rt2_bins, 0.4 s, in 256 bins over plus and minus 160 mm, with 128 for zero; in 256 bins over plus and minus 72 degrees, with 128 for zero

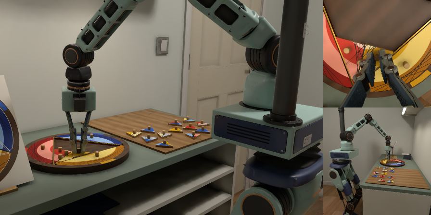R 460 337 49, 8 -3 -100, -51 -86 -1, 11. Base. Camera -410 918 410, 66 -72 -22, -73 -68 4

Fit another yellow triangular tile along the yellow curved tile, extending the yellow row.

0 127 130 126 127 128 128 242 128 128 128
